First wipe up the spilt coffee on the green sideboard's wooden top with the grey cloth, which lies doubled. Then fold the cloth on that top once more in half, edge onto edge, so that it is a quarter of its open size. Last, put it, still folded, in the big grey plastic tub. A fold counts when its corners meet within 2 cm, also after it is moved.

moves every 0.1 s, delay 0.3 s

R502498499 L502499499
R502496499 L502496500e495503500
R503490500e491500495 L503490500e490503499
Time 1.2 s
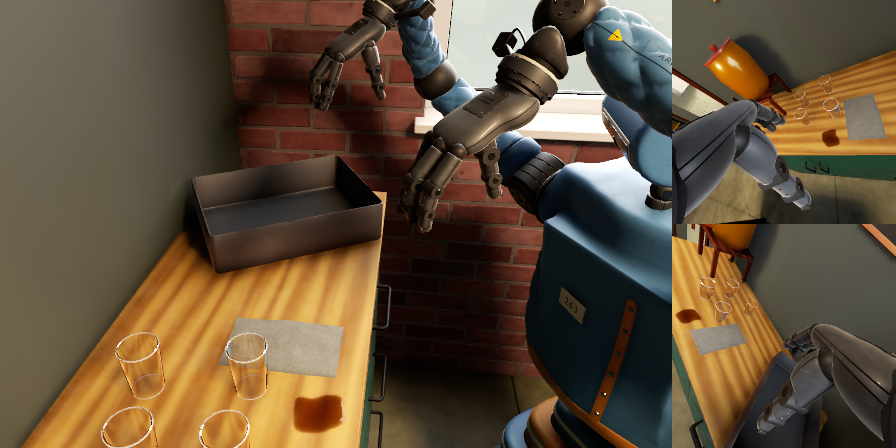C532 R506575479500600500408500460096t517487622i529606624m506607625r482607621e555582536 L533575383500600500592500539096t517513622i529394623m506393625r482393621e607560342

R504483500500500501500e487497493 L504483500500500501500e489499500
R503478500e489490491 L504478500e490495503
R503472500e490485488 L503473500e490493508
R502475500e493485490 L502476500e492491508
R502479499e495485493 L501480499e495490506
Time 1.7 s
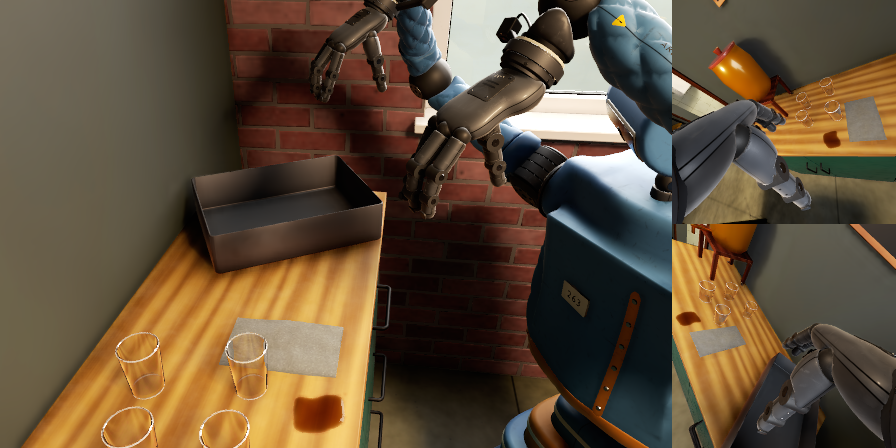C532 R506567479499600500408499460096t517487622i529606624m506607625r482607621e551580533 L534567383499600500592501540096t517513622i529394623m506393625r482393621e604559343

R502480499e496485494 L501481499e496489505
R501479499e497484494 L502480499e496488505
R501480499e497484494 L502480499e497488505
R501481499e497485494 L501480499e497488506
R501481499e499484496 L501482499e496489506
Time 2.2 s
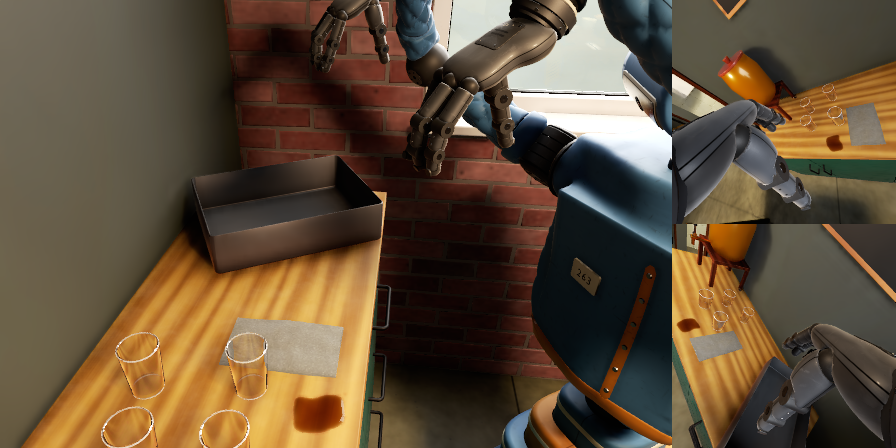C532 R506556479500600500408499460096t517487622i529606624m506607625r482607621e549571529 L534556383500600500592500540096t517513622i529394623m506393625r482393621e602553346

R501481499e500483497 L501482499e496489506
R501481499e500483497 L501481499e496489506
R501481498e500483497 L501482499500500500500e495490506
R501485498e501484500 L501486499e493493504
R500492499e500490501 L500492499e493499503
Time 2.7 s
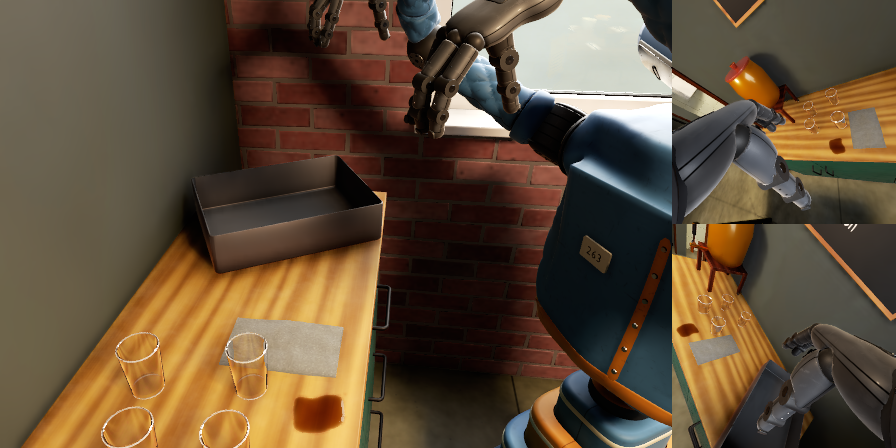C532 R506546479500600500408500460096t517487622i529606624m506607625r482607621e549561527 L534546383499600500592501540096t517513622i529394623m506393625r482393621e600546349

Le495503503
R501499499 L501500499
R502497499500500500500
L503497499500500500500
hold
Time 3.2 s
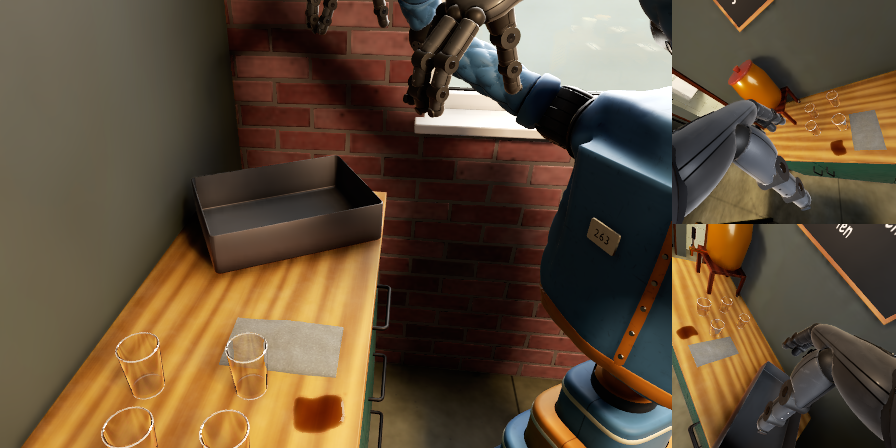C532 R505543479500600500408500461096t517487622i529606623m506607625r482607621e549557528 L533543383500600500592500540096t517513622i529394623m506393625r482393621e598545350

R500505495t500505501i499495501m500494500r500495500e500502502
R495519487t500511502i499489501m500489500r501489500e501505506
R491531481i499489501m500488500r501488500e502508509
R489538477t500511501i499488500m500488500r501489500e498513506
R489541475t500511500i499488500m500488500r501488500e494516502
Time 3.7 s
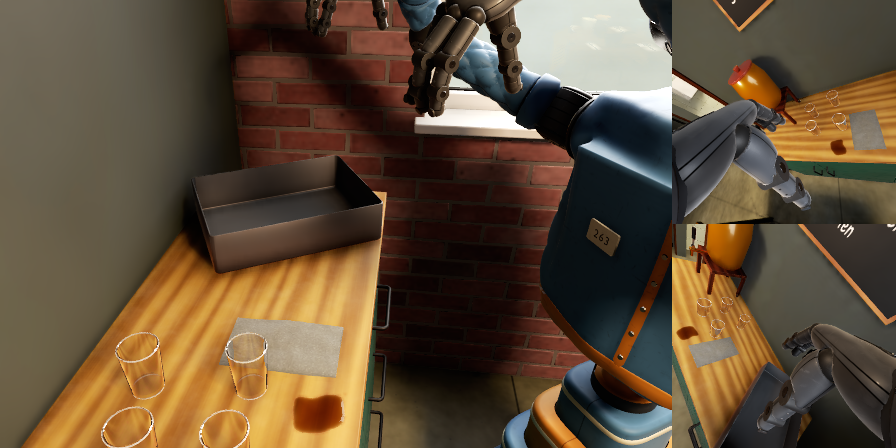C532 R504547476500600500408500461092t517492623i528600625m506602625r482602621e549558529 L533543383500600500592500540096t517513622i529394623m506393625r482393621e598545350

R488542474t500510500i500495500m500490500r501490500
R488542474t500503500i500495500m500495500r500495500
R488542474t500503500m500497500r500497500
R487542474i500498500m500499500r500499500
R487542474t500512500i500494500m500497500
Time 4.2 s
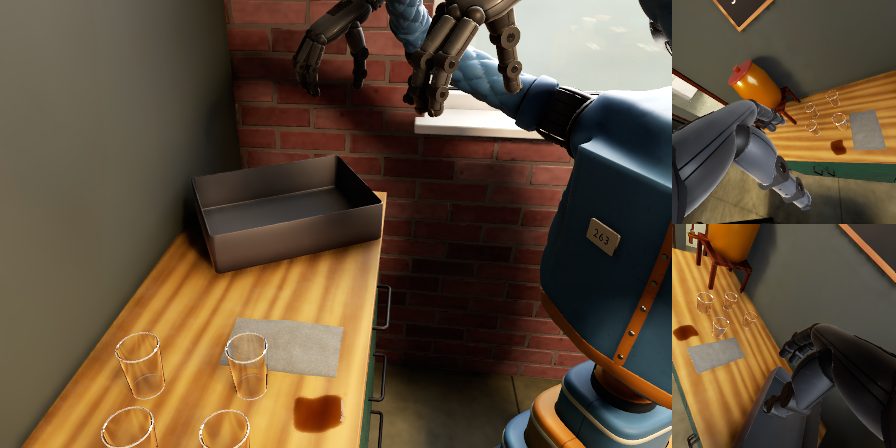C532 R496573461500600500408500461063t517507624i527586625m506585625r484585621e547567530 L533543383500600500592500540096t517513622i529394623m506393625r482393621e598545350

R488542474t500502500i500499500m500499500
R488542475t500506500i500496500m500498500
R488542475t500496500i500502500m500501500
R488542475
R488542474500501500500
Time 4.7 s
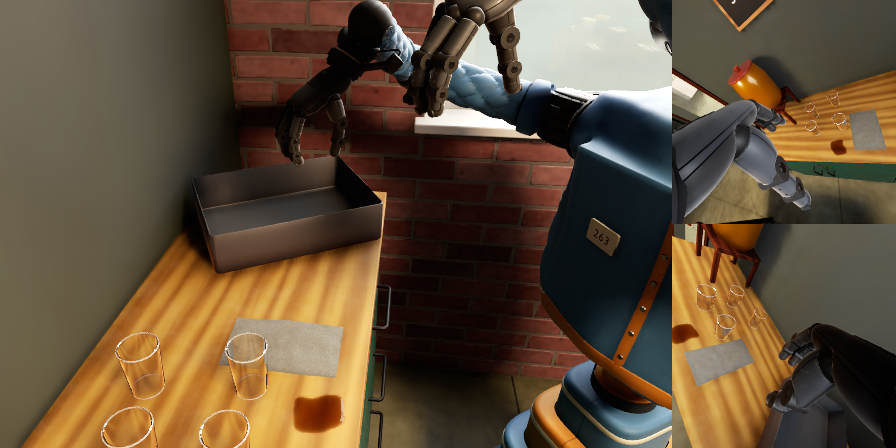C532 R489595449500600500408500460054t517513624i527582625m506583625r484585621e541576525 L533543383500600500592500540096t517513622i529394623m506393625r482393621e598545350

R487542474
R487542474
R487542475e492515478
R488542475
R488542476
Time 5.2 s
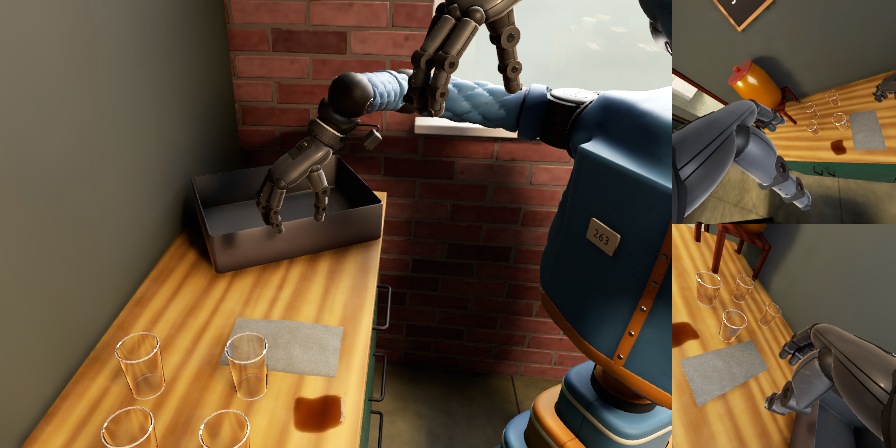C532 R481619435501600500408501461057t517510624i527583625m506584625r484585621e536585515 L533543382500600500592500540096t517513622i529394623m506393625r482393621e598545350

R488542476499500501500
R488543476
R490539479
R493531483e499513477
R496519489
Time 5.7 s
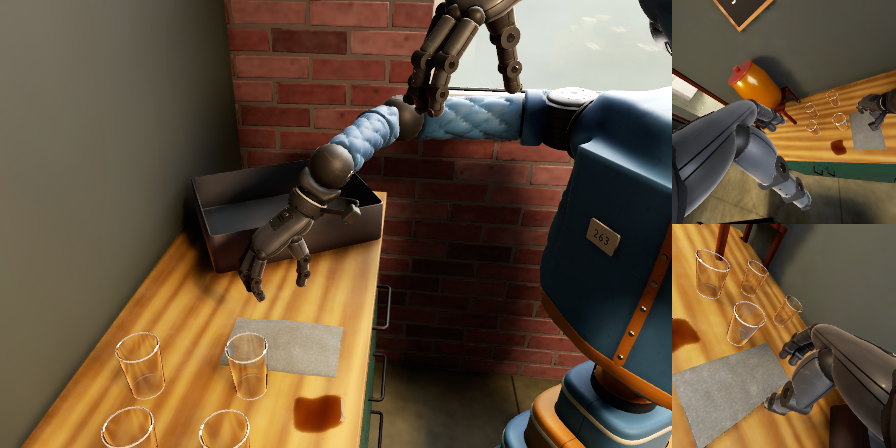C532 R473644421501600500408500461058t517510624i527583625m506584625r484585621e533596501 L533543383500600500592500540096t517513622i529394623m506393625r482393621e598545350

R499506496
hold
R501498500
hold
R501504500
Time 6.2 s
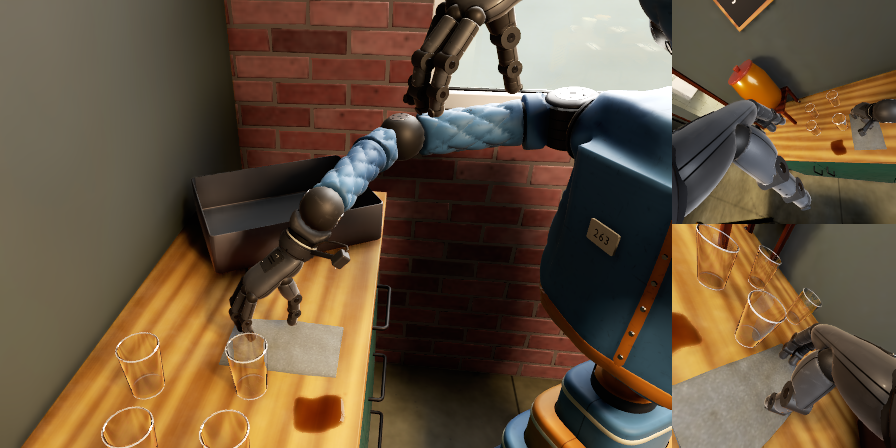C532 R471654416500600500408500461058t517510624i527583625m506584625r484585621e532600495 L533542383500600500592500540096t517513622i529394623m506393625r482393621e598545350

R499514500501501501500
R499519501
R500517500500500501500
R507508500
R519501498
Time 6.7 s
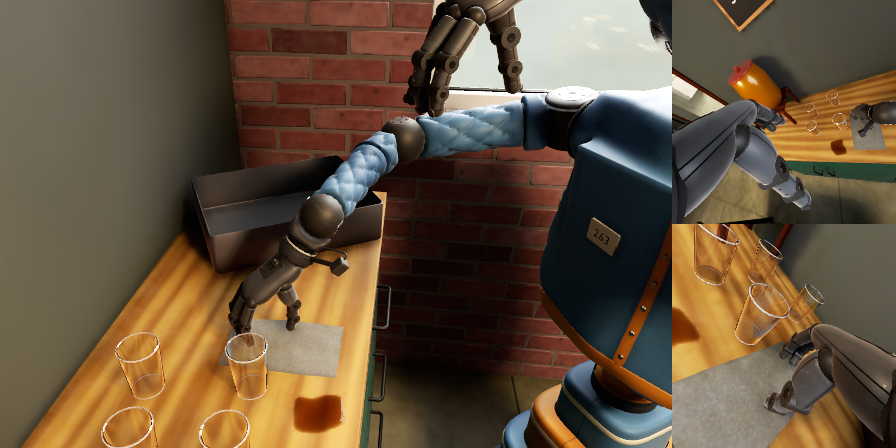C532 R470660416499600500407500462058t517510624i527583625m506584625r484585621e533602493 L533543382500600500592500540096t517513622i529394623m506393625r482393621e598545350

R527499497t500500499
R532501496
R533502496
R534503496t500499500
R533504493
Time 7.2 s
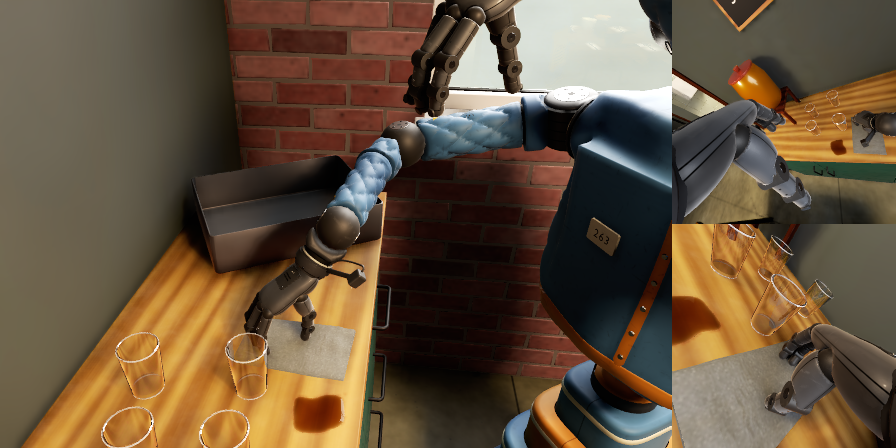C532 R481662415498600500408498462057t517511623i527583625m506584625r484585621e534605497 L533542383500600500592500540096t517513622i529394623m506393625r482393621e598545350

R532504487t501497501
R526505480t501496501
R517505473
R509506468t503497500
R502505466
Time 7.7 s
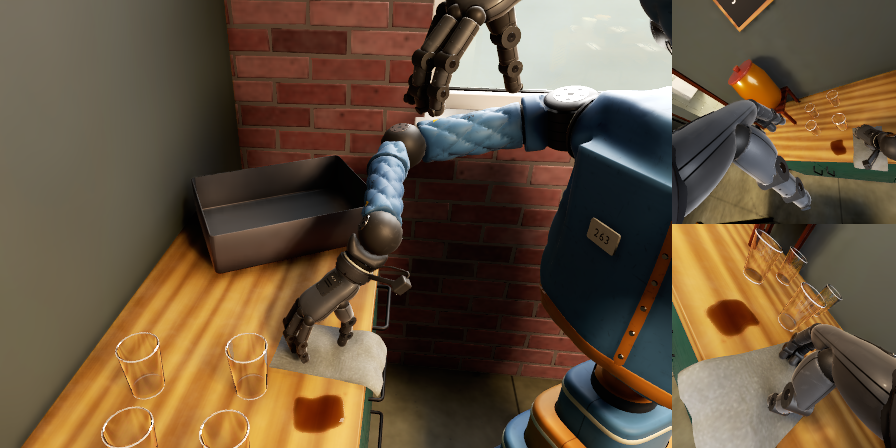C532 R496662408499600500408499462058t514509624i527583625m506584625r484585621e534607496 L533542383500600500592500540096t517513622i529394623m506393625r482393621e598545350

R499505466r500498500
R498505466t503507500i500497500m500499500r501493500
R497504466t502511500i500495500m500498500
R497504466t502513500i500495500m500498500
R497504466t502510500m500498500r500496500
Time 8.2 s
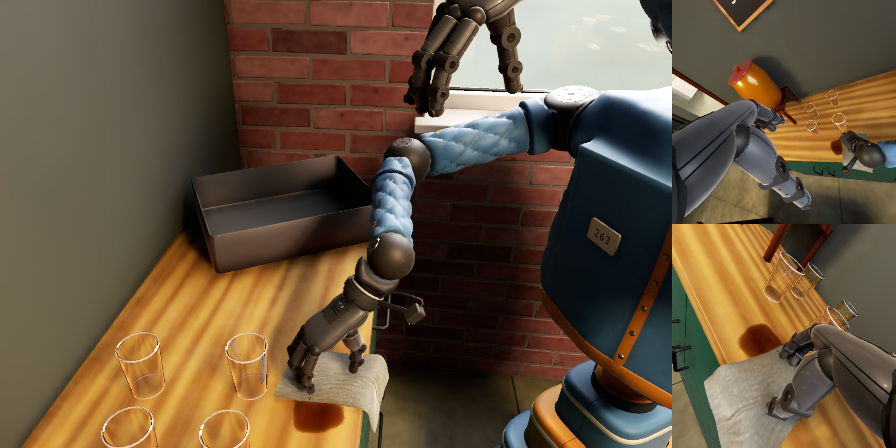C532 R496663392499600500408499462061t515505623i527583625m506582624r484582621e535608479 L533543383500600500592500540096t517513622i529394623m506393625r482393621e598545350

R498504466t502506500i500498499m500498500r500496500
R497504466i500499500m500498501r500495500
R497504465
R497504466t503503501m500499501
R498504468r500498500
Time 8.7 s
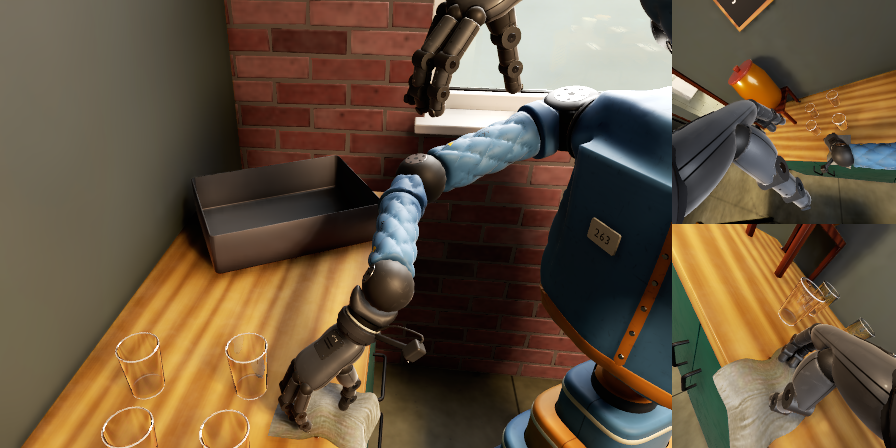C532 R493663372500600501408500462047t514513623i526576624m506577624r485574621e540608459 L533542382500600500592500540096t517513622i529394623m506393625r482393621e598545350

R500504483i500500501
R504504507
R505504527i500499500m500500501r500499500
R504505538t501501500i500498499m500498500r500498500
R505505541t499500500i500498499m500497500r500497500
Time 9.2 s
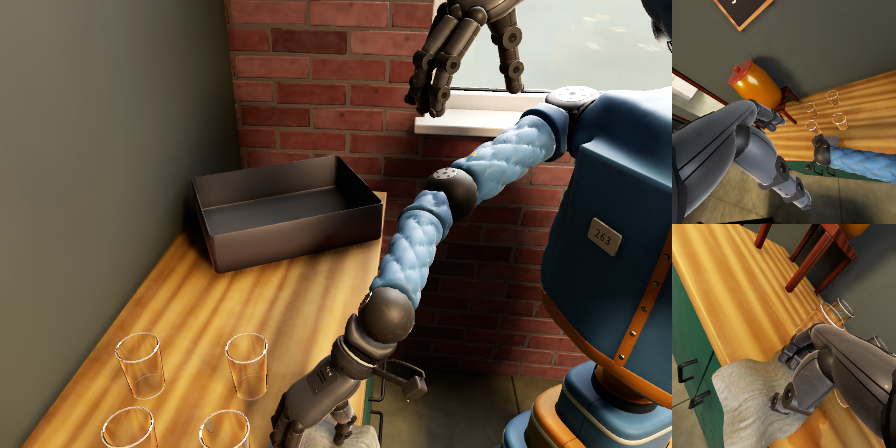C532 R493662364499600500408499462045t516515624i526576625m506577625r485571621e546607446 L534543382500600500592500540096t517513622i529394623m506393625r482393621e598545350

R506505541i500498500
R505505541
R505506541t498498500r500499500
R505506541i500499500m500498500r500499500
R504506541i500499500
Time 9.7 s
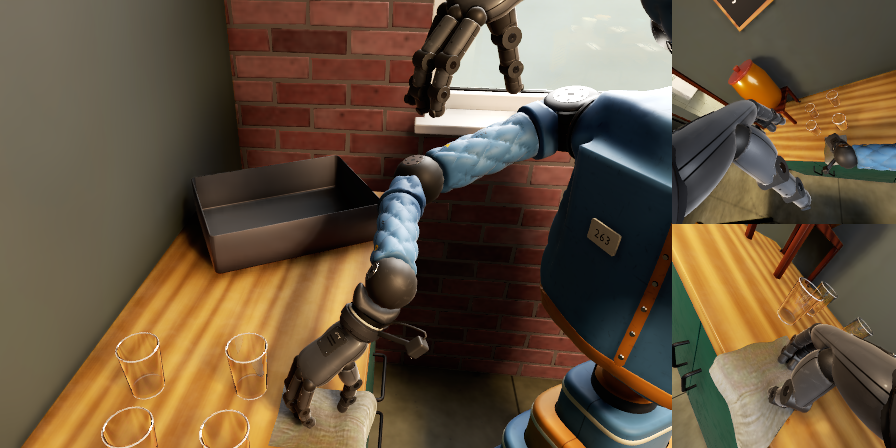C532 R495662383498600499408498462037t519521623i526574625m506574625r486568621e537610470 L533542382500600500592500540096t517513622i529394623m506393625r482393621e598545350

R501506541t498497501r500499500
R498506541i500499500m500498500
R493506540i500499500r500499500
R489506539t497498501i500499500r500499500
R487506536i500499500m500499500r500499500
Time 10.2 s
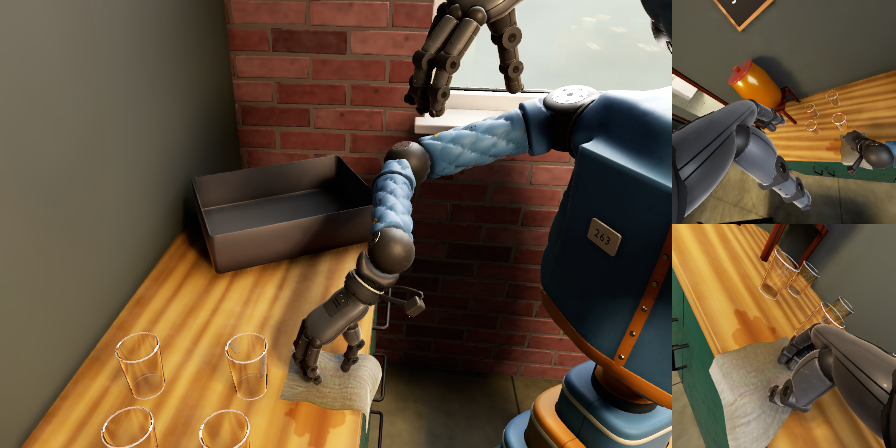C532 R496662405498600499408498462034t520522623i526572625m506573625r486567621e535612491 L534542382500600500592500540096t517513622i529394623m506393625r482393621e598545350

R487506531t497499500i500499500m500499500r500499500
R491507522i500499500m500499500r500499500
R496507512i500499500m500499500r500499500
R499506506i500499500m500499500r500499500
hold
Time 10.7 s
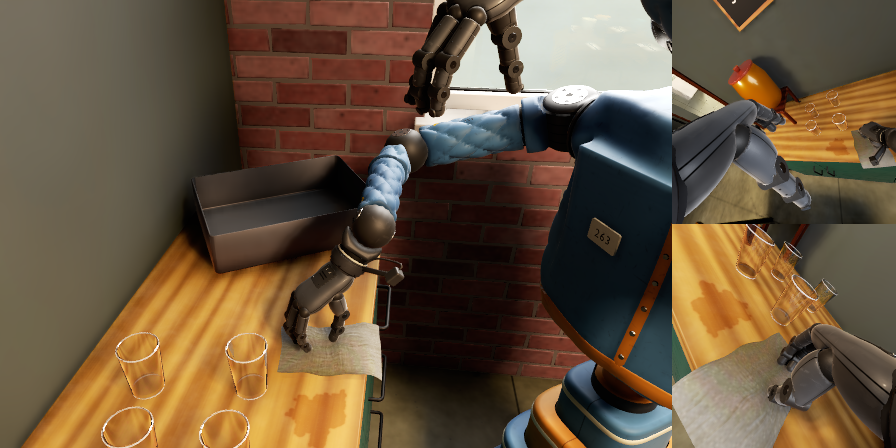C532 R490662418499600499408499462033t520522623i526571625m506571625r486566621e536611504 L533542382500600500592500540096t517513622i529394623m506393625r482393621e598545350

hold
hold
Rt497500500
hold
Rt497498500i500501500m500501500r500502500
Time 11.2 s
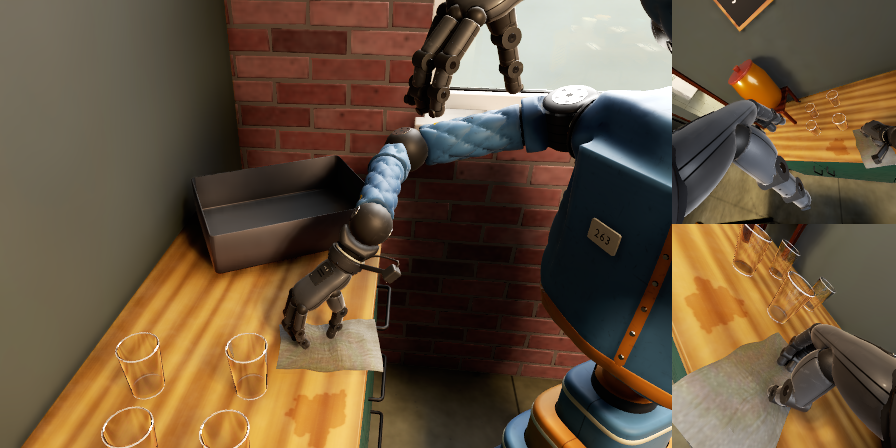C532 R490662419499600499408499462033t519521623i526570625m506571625r486565621e536611504 L533542382500600500592500540096t517513622i529394623m506393625r482393621e598545350

Rt498492501i501509501m500508501r499511501
Rt498484500i502516500m500516500r499517501
Rt498482501i502518500m500518500r498520500
Rt498481500i502516499m500517500r499516499
Rt498483500m500513500
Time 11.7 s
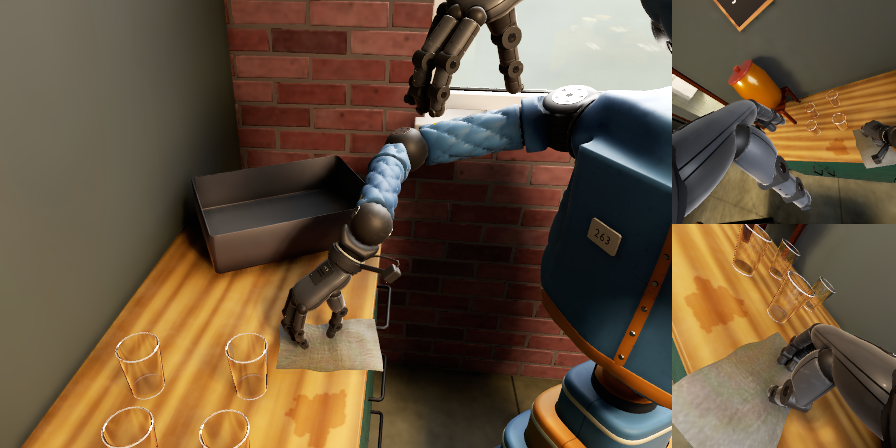C532 R490662419499600499408498462041t519519623i526577625m506576625r485574622e536611505 L533542382500600500592500540096t517513622i529394623m506393625r482393621e598545350

Rt498484499i500502500
Rt498485498m500506499
Rt498487498i500498500
R502506502t499494499i500499500r500499500
Rt500507501i500497500m500497501r500497500
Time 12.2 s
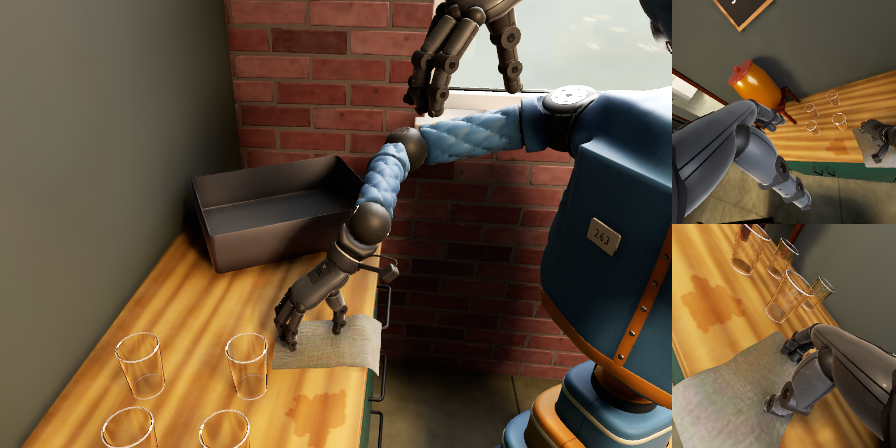C532 R489662419499600500407499462072t517504624i528591625m506593624r484590621e536611505 L533543382500600500592500540096t517513622i529394623m506393625r482393621e598545350

R502505502t501516501i500494501m500494501
R502504502t501523500i499490501m500492501
Rt501520499i499492500r500499500
Rt501513499m500495500r500497500
Ri500496499m500494500r501493500
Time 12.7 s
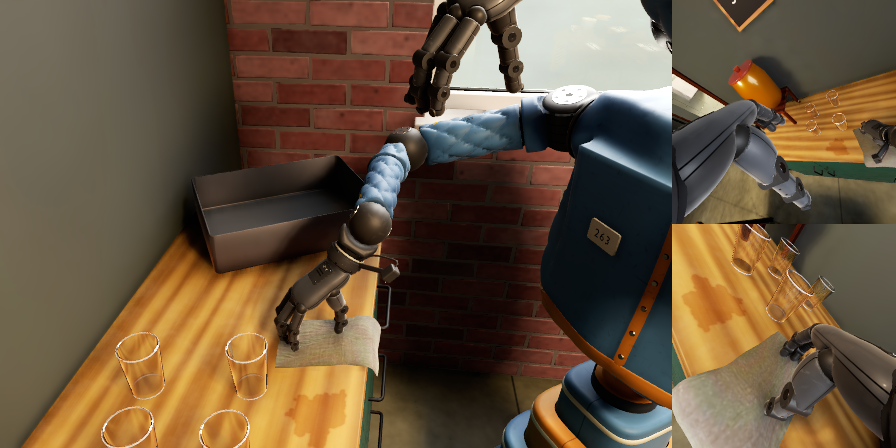C532 R490662419499600500408499462059t516512624i527584626m506590625r484587621e536611505 L534542382500600500592500540096t517513622i529394623m506393625r482393621e598545350

R501504501t500503500i500496500m500493500r501491500
Rt500502500i500497500
Rt500501500r500495500
Rm500496500r500497500
Rt500501500r500497500
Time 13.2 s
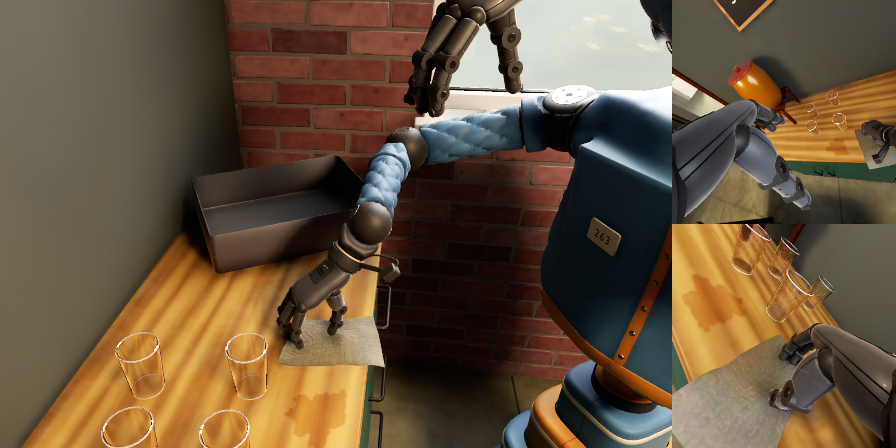C532 R490662419499600500408499462048t517517623i527579625m506584625r485578621e536611505 L533543382500600500592500540096t517513622i529394623m506393625r482393621e598545350

hold
R501503502
Rt501500500
hold
Rr500499500
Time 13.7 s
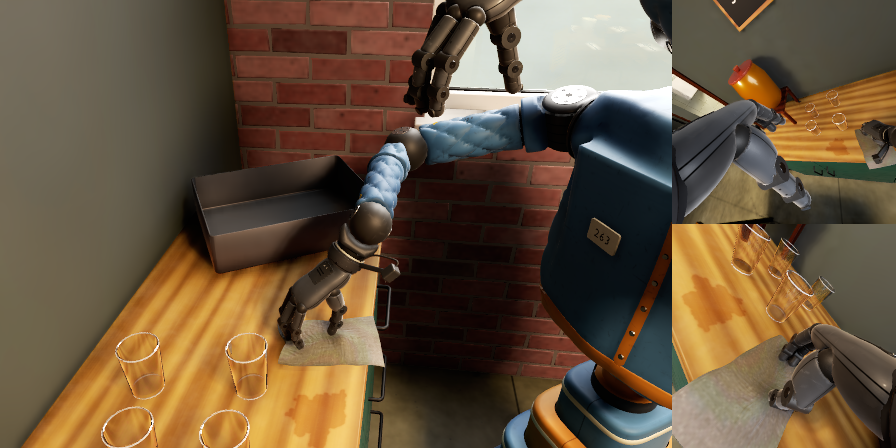C532 R490662419499600500408499462047t517517623i526579625m506582625r485575621e536611505 L533542382500600500592500540096t517513622i529394623m506393625r482393621e598545350

hold
hold
R503504501500504500500
R507504502500510500500
R511504502501514499500
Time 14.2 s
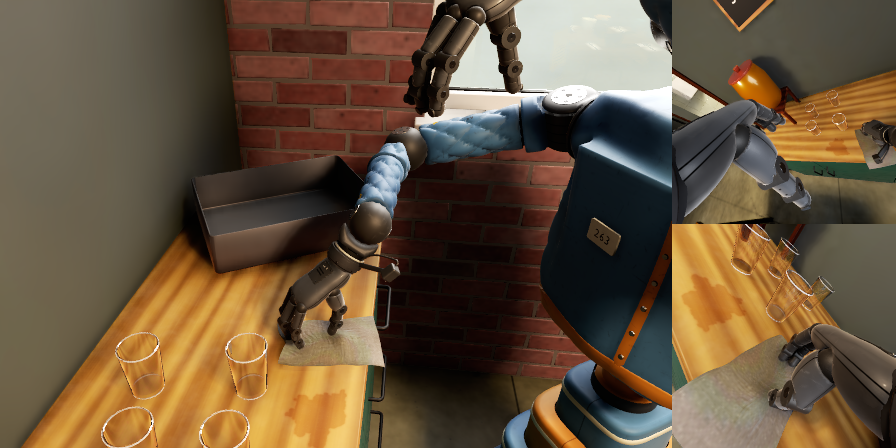C532 R490662420499600500408499462047t517517623i526579625m506582625r485574621e536611505 L533542382500600500592500540096t517513622i529394623m506393625r482393621e598545350

R512504502501515499500m500498500
R510503501500511500500
R506503500500505500500
Rt500498501
hold
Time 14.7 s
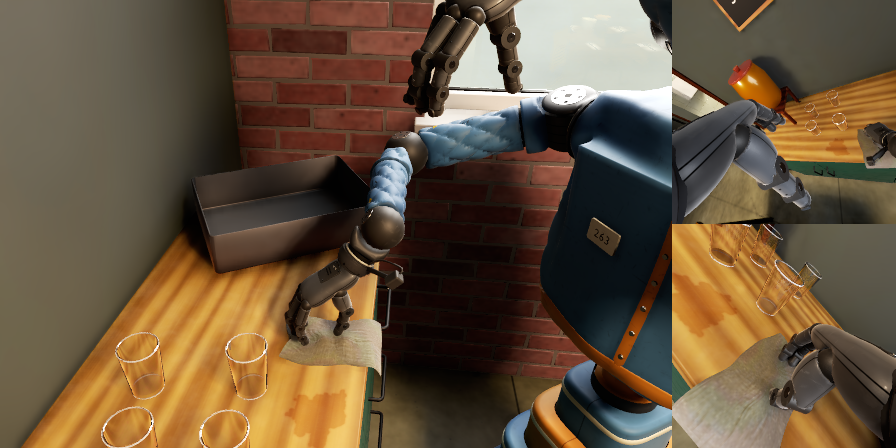C532 R493662420498600500402498482045t517519623i526579625m506582625r485574621e536613502 L533543382500600500592500540096t517513622i529394623m506393625r482393621e598545350

hold
Rt500499500i500499500m500498500r500499500
R502504501m500498500
Ri500499500
Rr500499500
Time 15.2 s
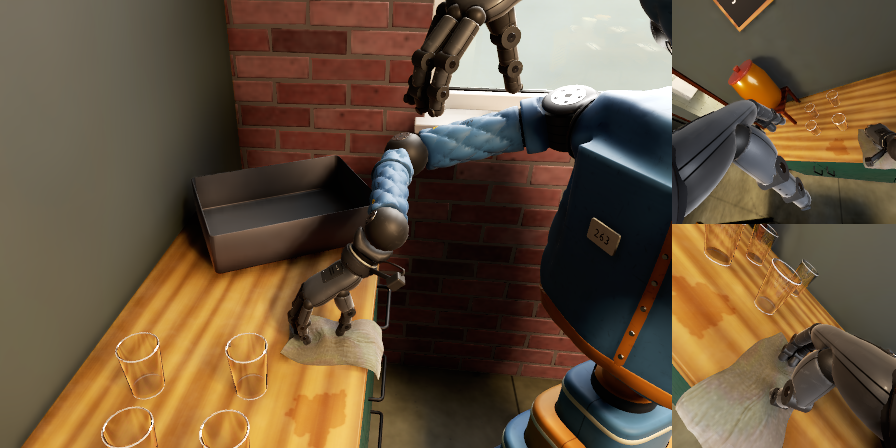C532 R493662420499600500401498484044t516519624i526579625m506581625r485574621e536613502 L533542382500600500592500540096t517513622i529394623m506393625r482393621e598545350

R501496500
R502490500
R504485500500500501500i500499500m500498500
R507481501500501504500t500493500i500504500m500502500r499509500
R511479501499501507500t500488500i501509500m500508500r499514500
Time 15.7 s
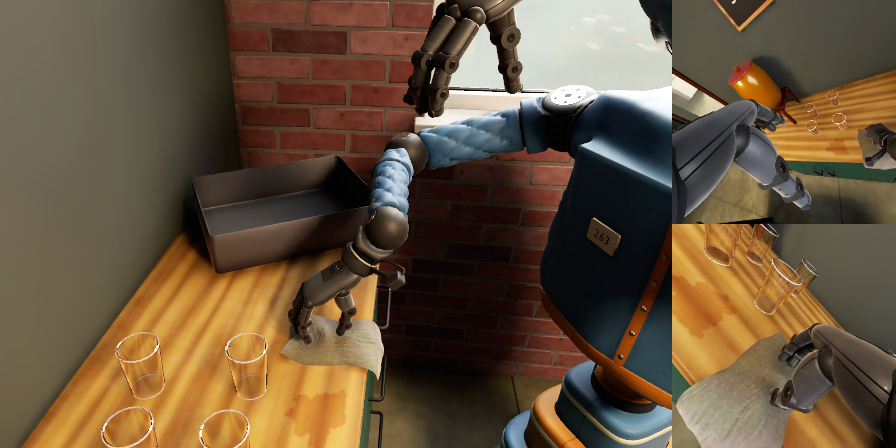C532 R494661420499600500401499484044t516519623i526578625m506579625r485573621e536612502 L533543382500600500592500540096t517513622i529394623m506393625r482393621e598545350

R516480501498501509500t500486500i501512500m500511500r499515500
R515484500499501508500r499510500
R509492500500501504500
hold
Rr500501500
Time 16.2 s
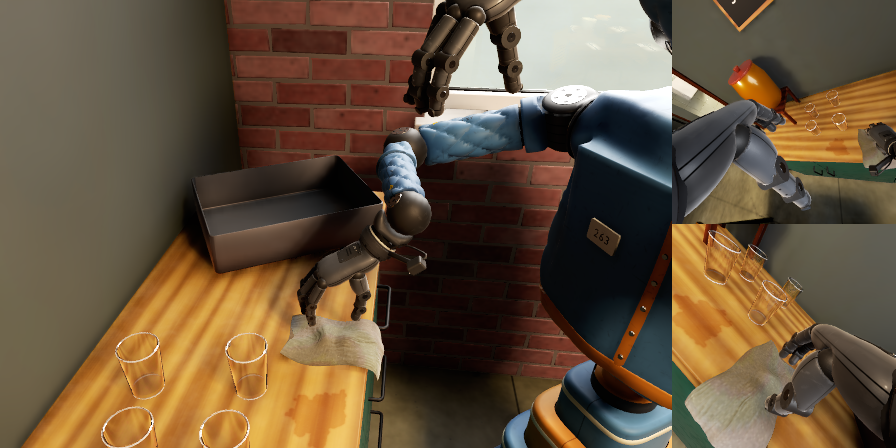C532 R499651421486599498402486486068t516505623i527589625m506589625r484589621e536611504 L533542383500600500592500540096t517513622i529394623m506393625r482393621e598545350

hold
hold
hold
R502498499
hold
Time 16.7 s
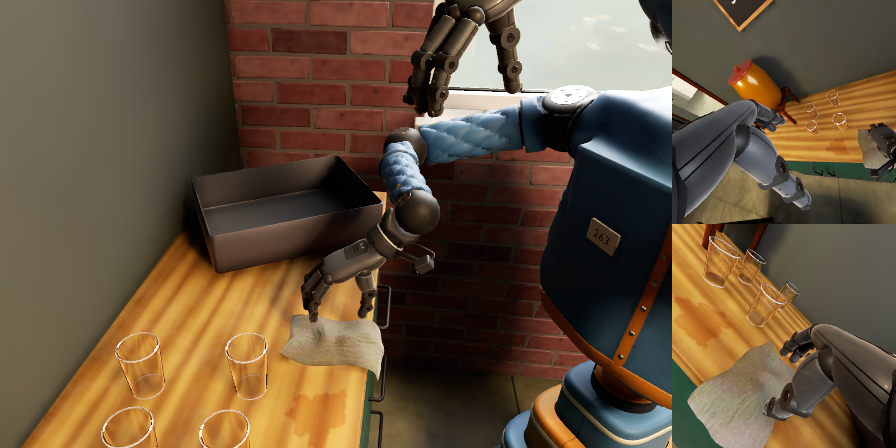C532 R500651421486599498402486486070t516503623i527590625m506590625r484590621e536611504 L533542382500600500592500540096t517513622i529394623m506393625r482393621e598545350

hold
hold
R510499499499500505500
R519501497499500510500
R527503495499501514500e501508493
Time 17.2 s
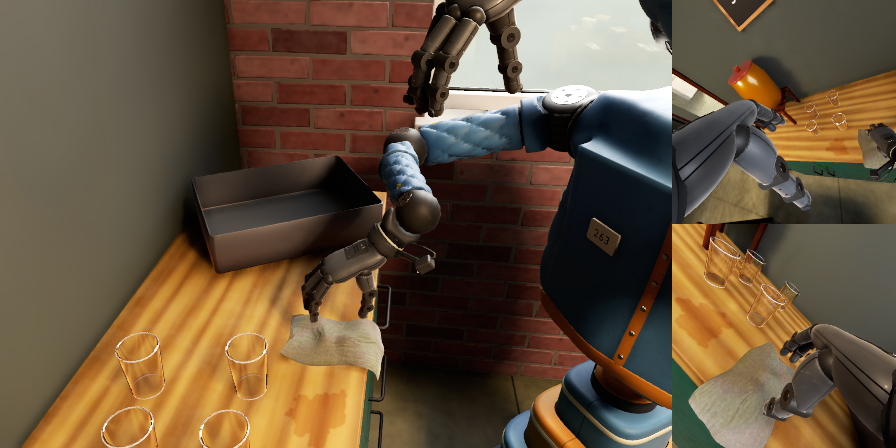C532 R500651421485599498402485486070t516503623i527590625m506590625r484590621e536611504 L533542382500600500592500540096t517513622i529394623m506393625r482393621e598545350

R532503493498501517500
R533504493497501519500
R530506494497501519500
R525512495498500518500
R520520496498500518500
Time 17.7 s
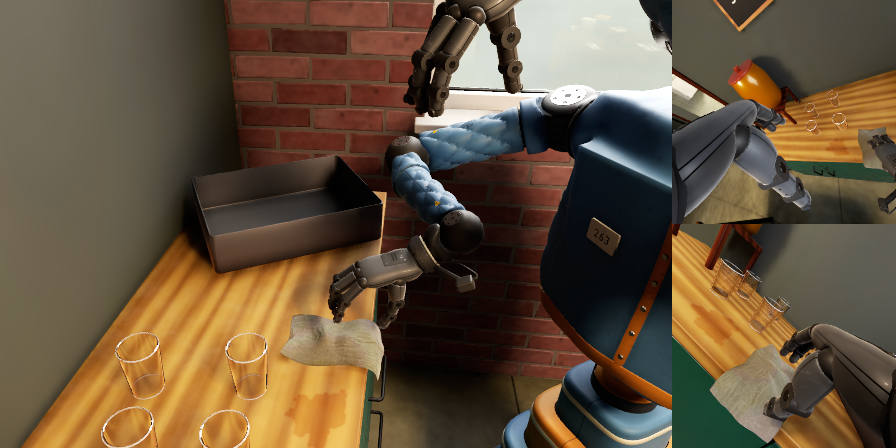C532 R513652418459591495410459488070t516503623i527590625m506590625r484590621e537617500 L533542382500600500592500540096t517513622i529394623m506393625r482393621e598545350

R513527498498500518500e509521486
R507530499498500518500e513524491
R504526500498500515500e516527497
R504520500498500511500e515524500
R502510500499500506500e509513501
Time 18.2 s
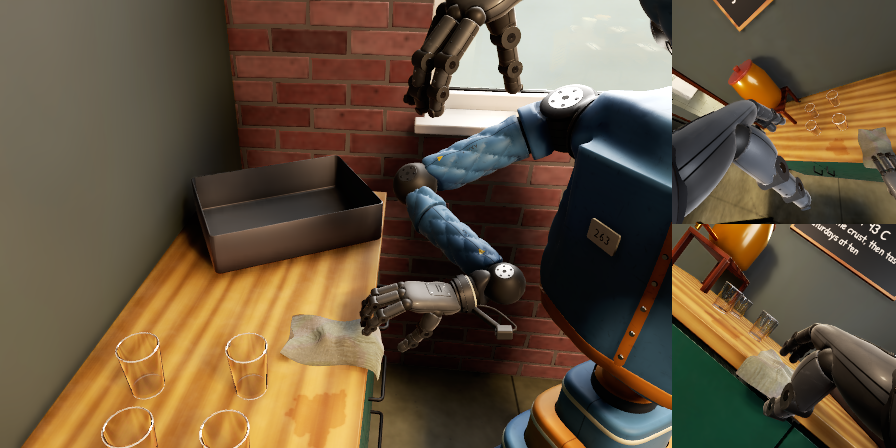C532 R521664416431571492429430491070t516503623i527590625m506590625r484590621e543629493 L533542382500600500592500540096t517513622i529394623m506393625r482393621e598545350

hold
R501498500
hold
R499498500t501504500i500499500m500497500r500498500
R491497499500504500500t501505500i500496500m500495500r500495500e502504498
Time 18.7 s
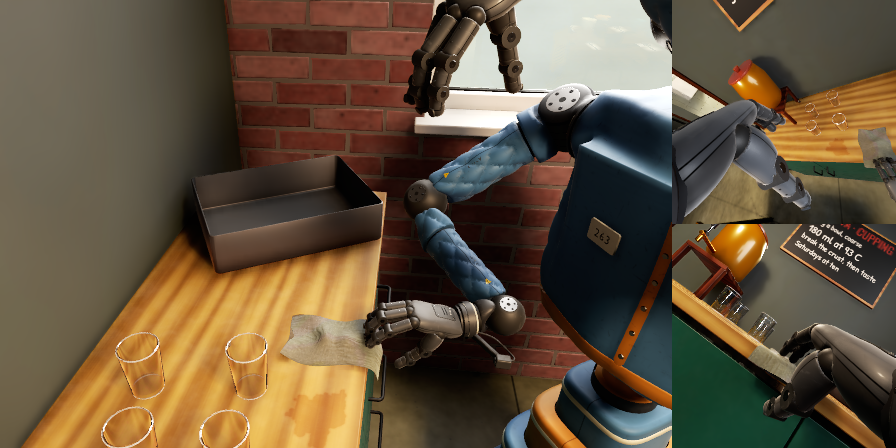C532 R521669416424564491437423492070t516503623i527590625m506590625r484590621e547636493 L533542382500600500592500540096t517513622i529394623m506393625r482393621e598545350

R482496498500508500500e506509496
R480496498500509500500i500496500e507510494
R482496499500508500500t500505500i500499500e507509494
R490497499500505500500t500501500i500499500
hold
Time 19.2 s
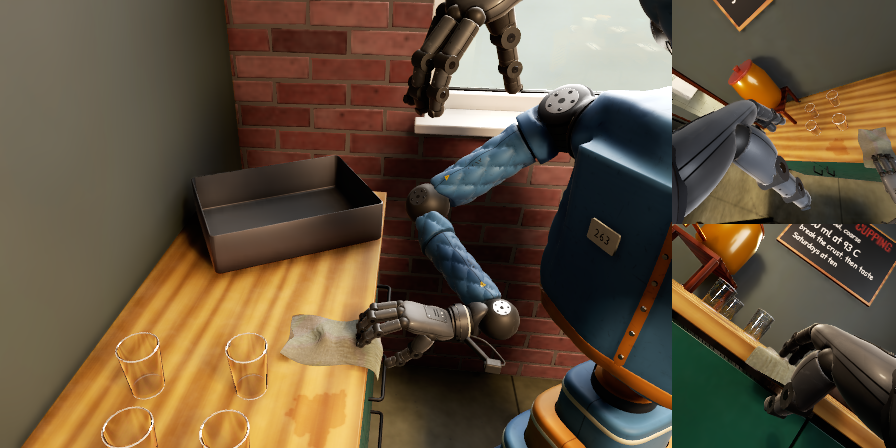C532 R514668416423564498436423498061t517508623i527586625m506585625r484585621e549639491 L533543382500600500592500540096t517513622i529394623m506393625r482393621e598545350

hold
hold
R502498500t500505500i500496500m500495500r500495500
R503496500e504505502
R504496500t500505500i500496500m500495500r500495500e506507502
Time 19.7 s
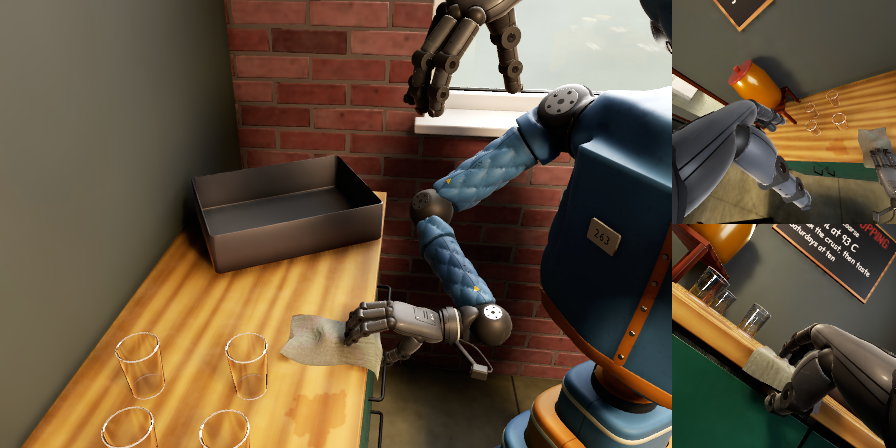C532 R512668416423564501436423501059t517509623i527585625m506585625r484585621e550640490 L533542382500600500592500540096t517513622i529394623m506393625r482393621e598545350

R504497500t500504500i500496500m500495500r500495500e505506502
R504496500t500504500i500495500m500495500r500495500e505505501
R503497500i500495500m500494500r500495500e505505501
R503497500t500504500i499494500m500494500r500495500e505505501
R503497500i499494500m500494500r500495500e505506501
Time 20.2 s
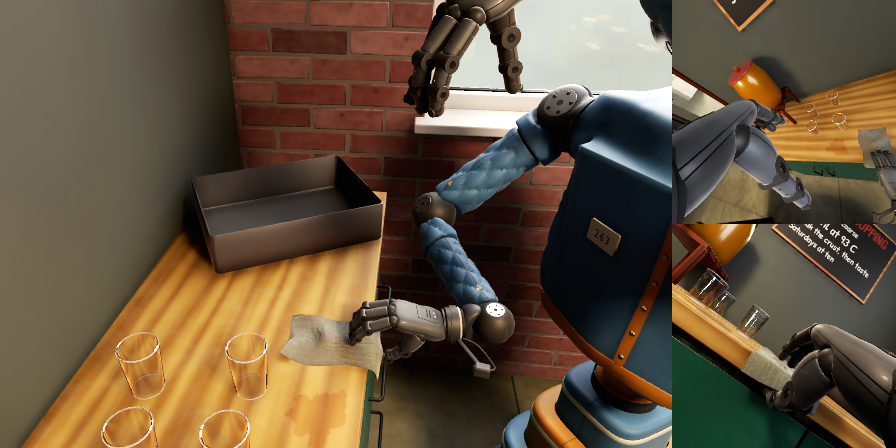C532 R513667416423564501436423501046t517516623i526579625m506577625r485578621e553643491 L533542382500600500592500540096t517513622i529394623m506393625r482393621e598545350

R503496500t500504500i499494500m500494500r500495500e505505501
R503497500t500504500i499494500m500494500r500495500e505505501
R503497500t500504500i499494500m500494500r500495500e505505501
R503498500t500504500i499494500m500494500r500495500e505505501
R503497500t500504500i499494500m500494500r500494500e506505501
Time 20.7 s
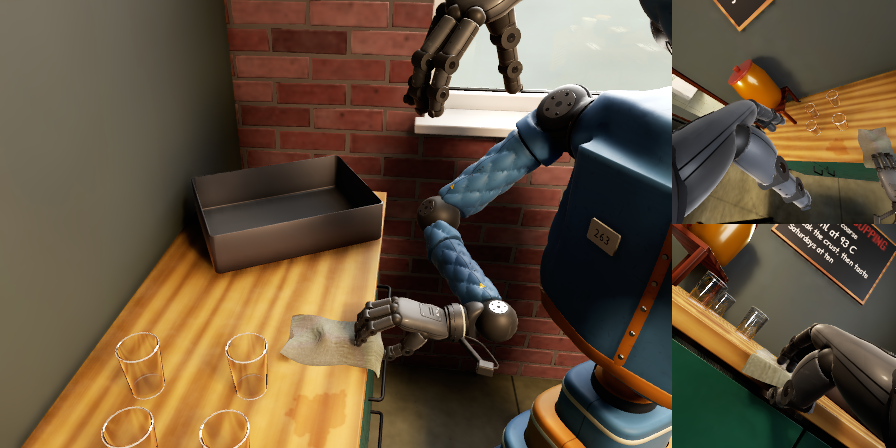C532 R514666416423564501436423501032t517521623i526570625m506568625r485570621e555646492 L533542382500600500592500540096t517513622i529394623m506393625r482393621e598545350

R503497500t500504500i499493499m500494499r500494500e506505500
R503497500t500504500i499493499m500494499r501494500e505505500
R504498500t500505500i499494500m500494500r501494500e506505500
R503498500t500505500m500495500r501494500e506505500
R503497500t500505500i500496500m500495500r501494500e506505500
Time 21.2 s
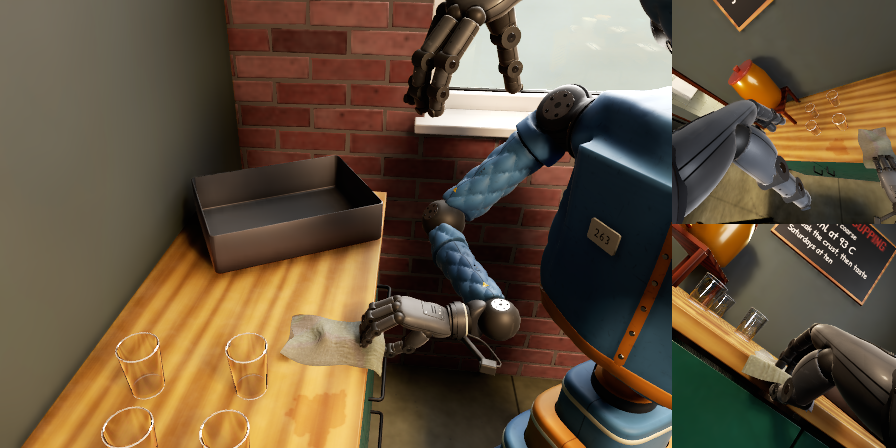C532 R515665416423564501436423501016t517526624i525559624m506559624r486561621e558649493 L533543382500600500592500540096t517513622i529394623m506393625r482393621e598545350

R503497500t499505500i499494500m500494500r501494500e506505500
R503498500t499505500i499494500m500494500r501494500e506505500
Rt500505500i499494500m500494500r501494499
Rt500507500i499493499m500493499r500495499
Rt500508499m500497498
